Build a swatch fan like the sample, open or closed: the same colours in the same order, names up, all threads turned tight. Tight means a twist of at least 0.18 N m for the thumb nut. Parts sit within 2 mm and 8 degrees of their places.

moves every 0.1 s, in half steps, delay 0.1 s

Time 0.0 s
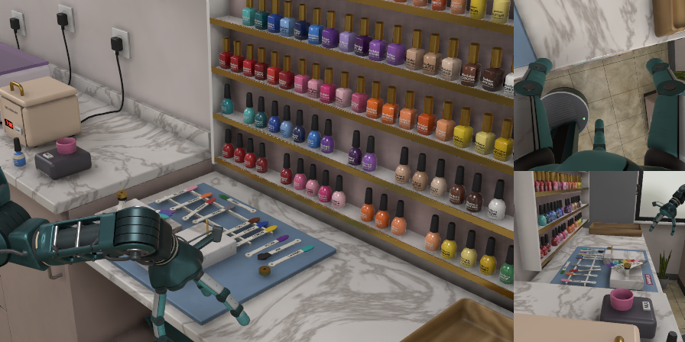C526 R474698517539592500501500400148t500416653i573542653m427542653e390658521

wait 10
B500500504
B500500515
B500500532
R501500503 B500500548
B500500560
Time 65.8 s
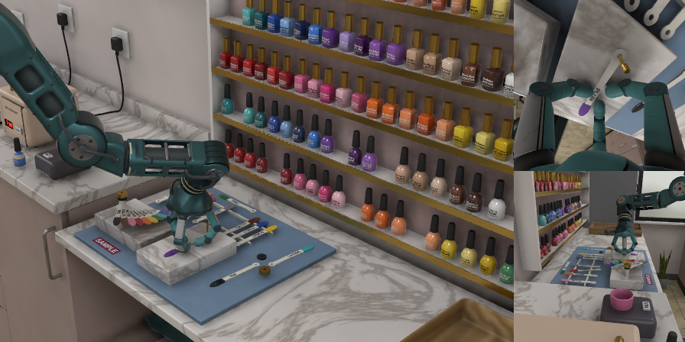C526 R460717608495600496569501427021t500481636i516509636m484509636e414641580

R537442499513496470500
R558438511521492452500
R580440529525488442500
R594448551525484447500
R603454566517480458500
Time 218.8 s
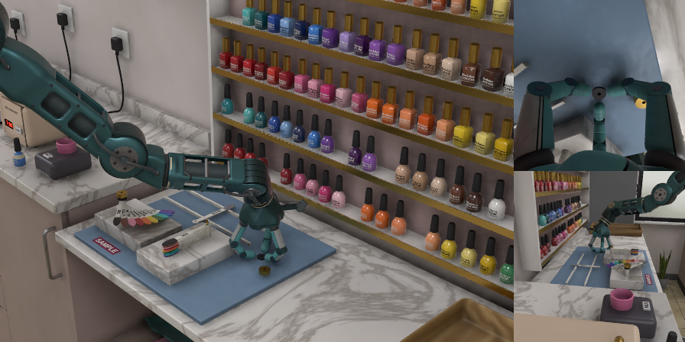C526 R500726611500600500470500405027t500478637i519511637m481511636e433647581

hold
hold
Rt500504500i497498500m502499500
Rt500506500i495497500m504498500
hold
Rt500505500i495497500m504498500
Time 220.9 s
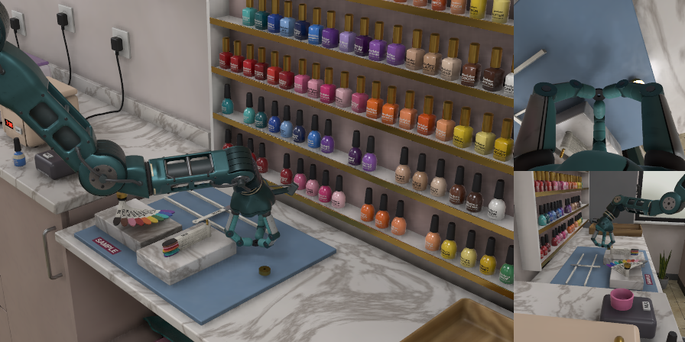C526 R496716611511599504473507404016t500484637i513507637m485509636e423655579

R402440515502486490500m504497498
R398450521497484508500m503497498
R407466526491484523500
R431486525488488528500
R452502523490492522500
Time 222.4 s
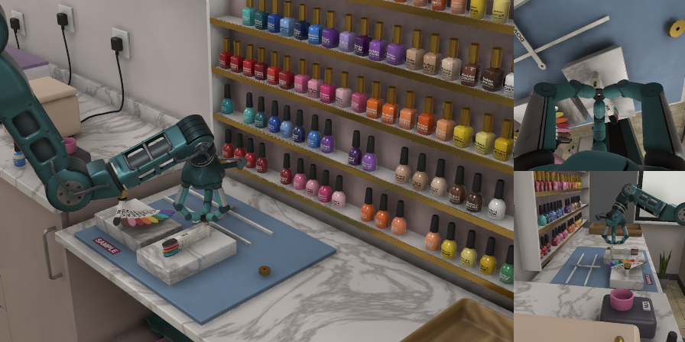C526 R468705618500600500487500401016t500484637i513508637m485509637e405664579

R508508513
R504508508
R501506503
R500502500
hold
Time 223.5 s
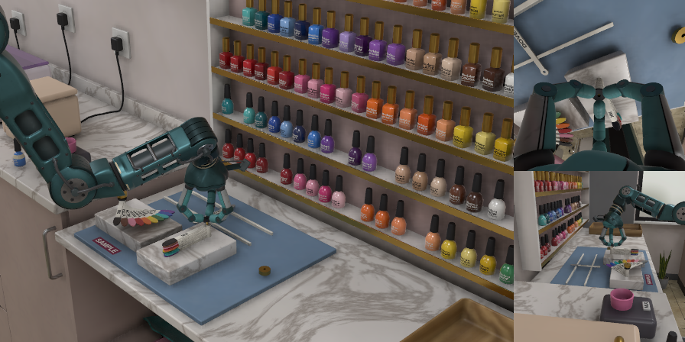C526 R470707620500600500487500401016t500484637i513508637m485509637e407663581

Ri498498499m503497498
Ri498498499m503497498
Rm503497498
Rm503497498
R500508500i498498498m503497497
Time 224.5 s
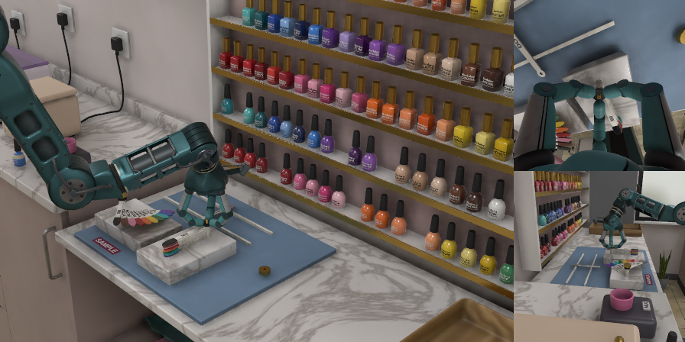C526 R470710620500600500487500401016t500484636i513508637m485509637e406663580

Rt500494500i506503500m495503500
Rm497502500
Rt500497500
hold
hold
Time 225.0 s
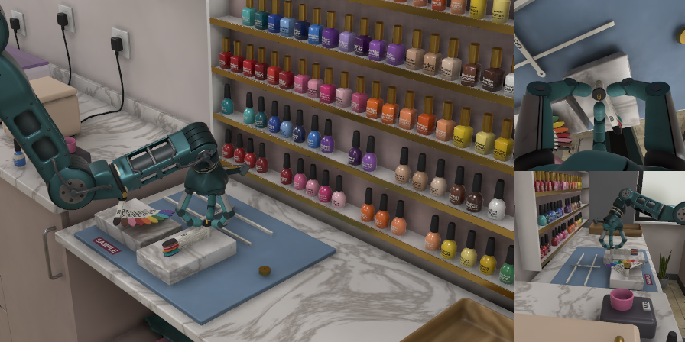C526 R470710620500600500487500401027t500478637i518510637m481511637e406663580

Ri500500499
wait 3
R500488500
R502476497501500498500
R515466486504502491500
R528468471508504481500
R550484452511508471500
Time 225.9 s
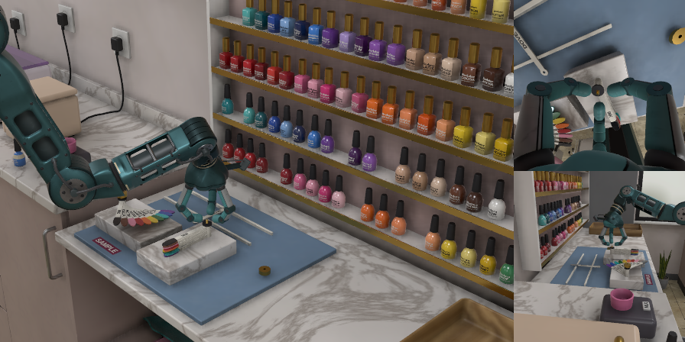C526 R471706619503600501486502401027t500478637i519511636m481511637e406663580

R568506440512512469500t500497500i503502500m498501500
R580530434506514480500m497502500
R586546433499516497500
R582550438495514514500m499501500
R572548445493510524500
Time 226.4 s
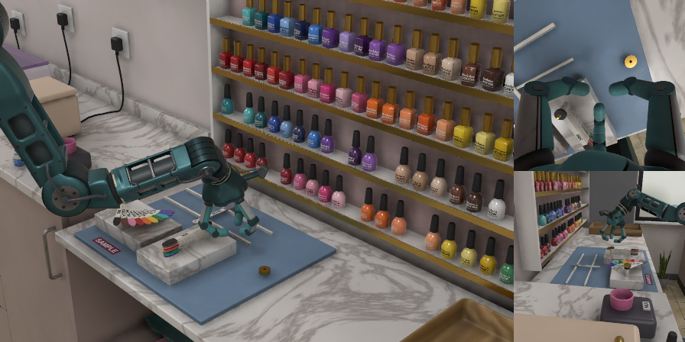C526 R488708605520598506477511403033t500475637i521512636m479512637e408663574

R555536460493508524500
R537526472494506520500
R521518483495502514500
R514510487499500509500
R506504495499500504500
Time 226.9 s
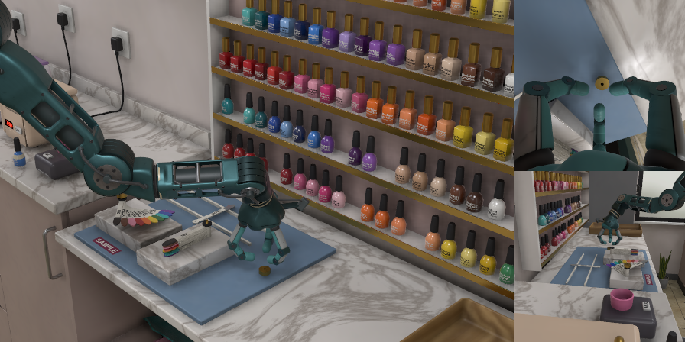C526 R500717595503600501470501405034t500475637i522513636m478513637e429651573

hold
R500500500
R500500500
hold
R499502502
R499512502
R497524501
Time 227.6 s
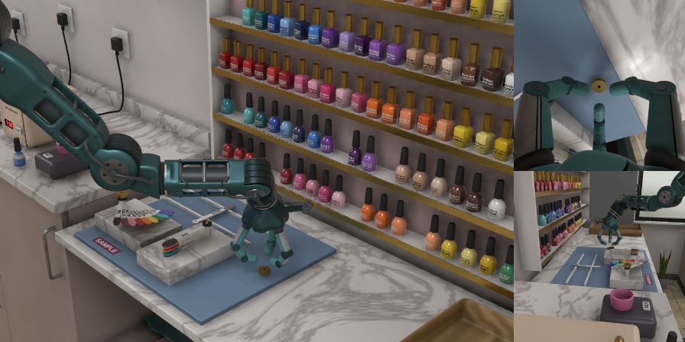C526 R501718594500600500470500405034t500475637i522513636m478513637e431649573

R498530499
R498528499
R500522500
R500518500
R500512500
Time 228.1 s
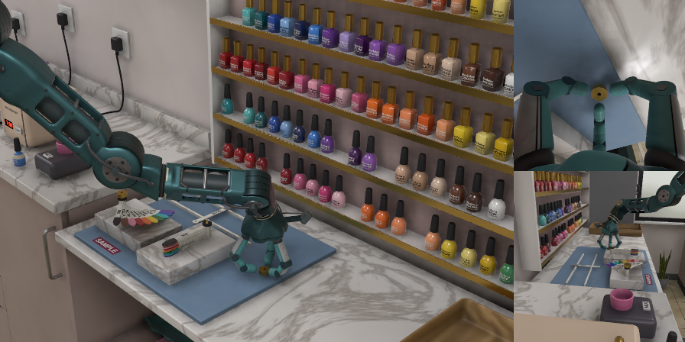C526 R501725594500600500470500405034t500475637i522513636m478513637e432648573

R500508500
hold
hold
hold
Rt500506500i496498500m504497500
hold
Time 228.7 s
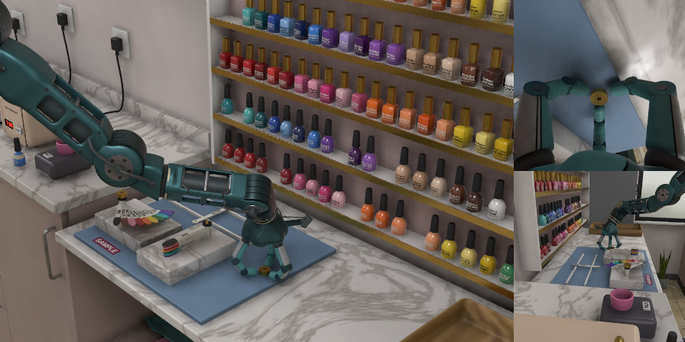C526 R501726594500600500470500405034t500475637i522513636m478512637e433648573

Ri496498500m504497500
Rt500503500i496498500m505497500
Rt500501500i496498500
Rt500499500i499500500m501500500
Rt500501498i498499498m503498497
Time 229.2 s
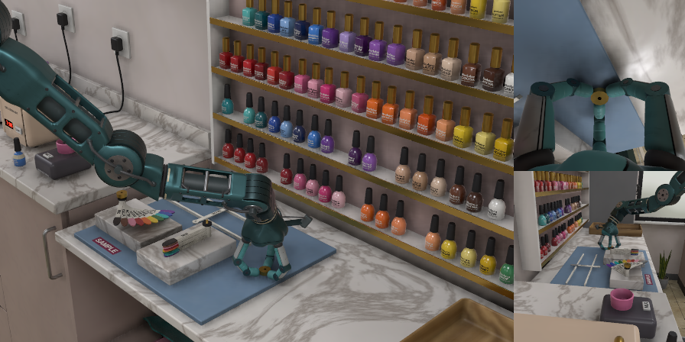C526 R501726594500600500470500405023t500481637i517510637m483510637e433648573

Ri497498497
Rt500503498m504497497
hold
Ri497498499
Ri497498499
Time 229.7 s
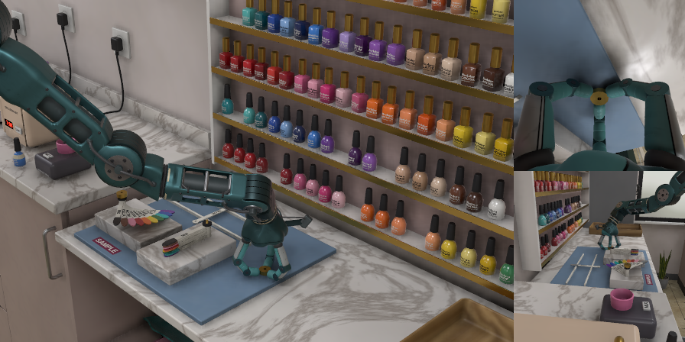C526 R501726594500600500470500405022t500481636i517510636m484509636e433648573

hold
R500496500
R500484500e500484500
R500466500e500466500
R500450500e500456500
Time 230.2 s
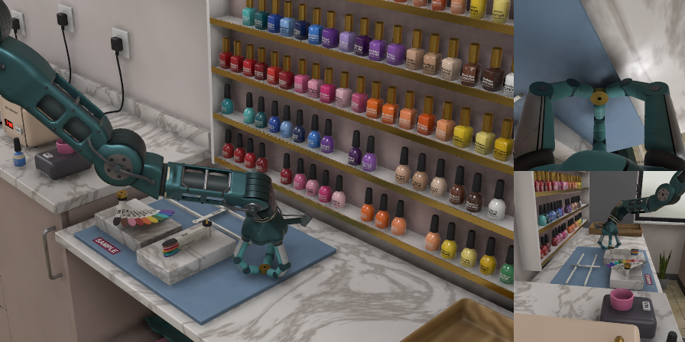C526 R501724594500600500470500405022t500481636i517510636m484509636e433647573

R500444500e496460499
R498450499e497460501
R500454500e500458500
R499458502e500456500
R500462500i497497498m503497499e502454501
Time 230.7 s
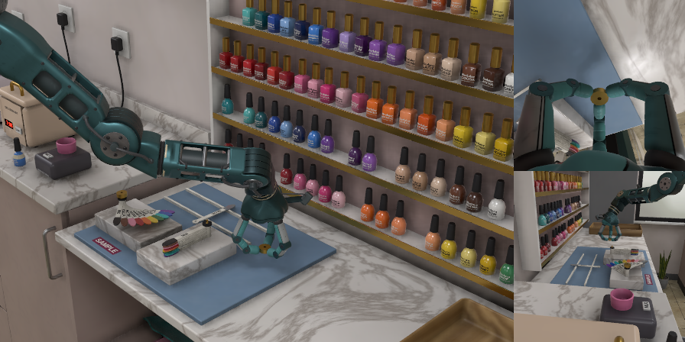C526 R501711594500600500470500405022t500481636i517510636m484509636e432636573

R500474500e506454502
hold
hold
Rt500501500i498498498m502498498
Ri498497498m502498498
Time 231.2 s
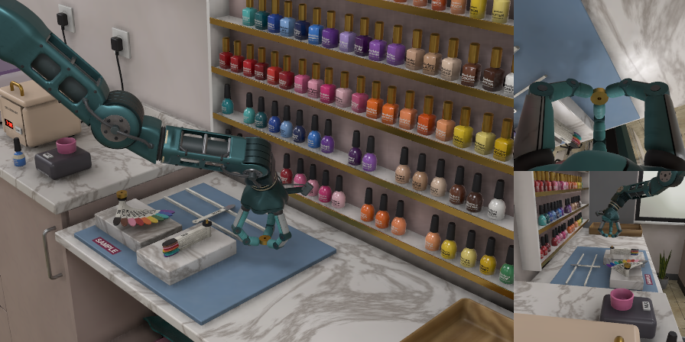C526 R501707594500600500470500405022t500481636i517510636m484509637e433628573

Ri498497499m502498498
R497498501500498500500t500502499i498498499m502498498
R492498504501492496500
R488496511500482493500i498497498m502498498
R480494518501472488500i498497498m502498499
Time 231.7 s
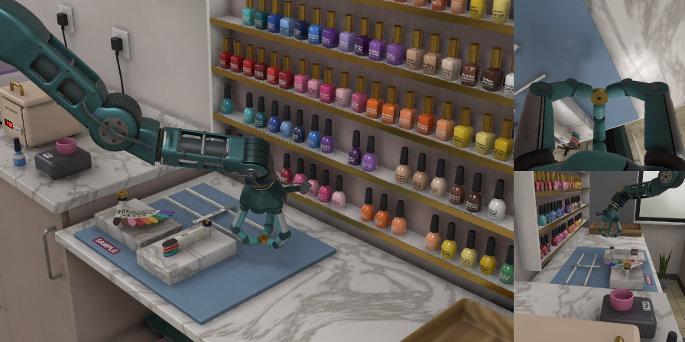C526 R500707594502600500474501404022t500480636i517510636m484509636e432629573

R471492524501462481500i498497498m502498499
R462492530502450477500i498497499m502497499
R456490535500440476500i498498499m502497499
R451488539496434478500i498497499m503497498
R448488540494430484500i497497498m503497498
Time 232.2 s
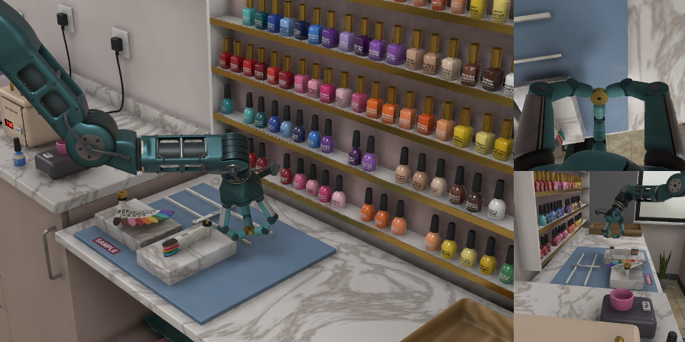C526 R492705602519598505515502401022t500480636i517510636m483510637e421638574

R449488542491428496500i497497498m503497498
R450488541488430506500t500503499i497497498m503497498
R453490540486434517500i497497498m503497498
R455496537485438521500i498497498m503497498
R461504531487446523500i497497498m503497498
